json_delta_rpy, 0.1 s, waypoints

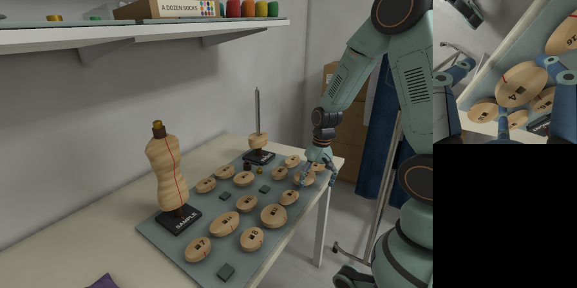R 292 -73 50, 9 3 -100, 95 31 10, 112, tips 0 -61 148, 58 28 147, -59 29 147. Base. Camera -63 650 569, 72 -55 -41, -64 -76 -10

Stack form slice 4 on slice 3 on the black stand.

{"arm": {"position": {"x": -0.1, "y": -0.1, "z": 4.4}, "rotation": {"roll": 0.0, "pitch": 0.0, "yaw": -0.2}, "grip": 0.69, "thumb": {"thumb_x": 0.0, "thumb_y": 0.2, "thumb_z": 0.0}, "index": {"index_x": -13.0, "index_y": -2.7, "index_z": 1.2}, "middle": {"middle_x": 13.0, "middle_y": -2.7, "middle_z": 1.5}}, "base": {"forward": 0.3, "left": -0.4, "turn_left": 0.0}}
